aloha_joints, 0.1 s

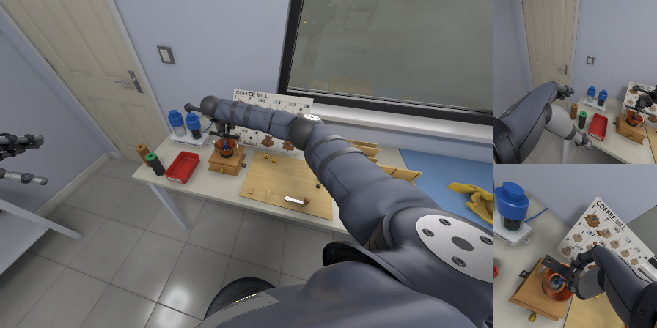R joints 77 21 -79 64 40 -85 84, 709 -182 192, -1 0 -100, 77 -64 0, 14, tips 17 31 124, 25 61 125, 7 61 125, -10 43 56, -22 42 51. L joints 21 55 9 115 79 -62 39, 542 296 401, 28 -70 -65, -95 -12 -28, 96, tips 15 12 123, 21 -106 124, 4 -106 125, -13 -107 122, -28 -104 102. Torso joints 783. Base. Head -24 49. Camera 122 -31 672, 60 -27 -75, -41 -91 0
[0.363, 0.952, 0.149, 2.000, 1.377, -1.079, 0.678, 1.00, 0.015, 0.012, 0.123, 0.021, -0.106, 0.124, 0.004, -0.106, 0.125, -0.013, -0.107, 0.122, -0.028, -0.104, 0.102, 1.337, 0.359, -1.386, 1.122, 0.691, -1.490, 1.461, 0.15, 0.017, 0.031, 0.124, 0.025, 0.061, 0.125, 0.007, 0.061, 0.125, -0.010, 0.043, 0.056, -0.022, 0.042, 0.051, 0.783, 0.000, 0.000, 0.000, -0.418, 0.853]

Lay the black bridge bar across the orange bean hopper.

[0.362, 0.952, 0.150, 2.000, 1.377, -1.079, 0.678, 1.00, 0.015, 0.012, 0.123, 0.021, -0.106, 0.124, 0.004, -0.106, 0.125, -0.013, -0.107, 0.122, -0.028, -0.104, 0.102, 1.329, 0.355, -1.387, 1.116, 0.685, -1.481, 1.464, 0.00, 0.019, 0.052, 0.116, 0.022, 0.050, 0.121, 0.005, 0.051, 0.120, -0.010, 0.043, 0.055, -0.021, 0.041, 0.051, 0.783, 0.000, 0.000, 0.000, -0.417, 0.853]
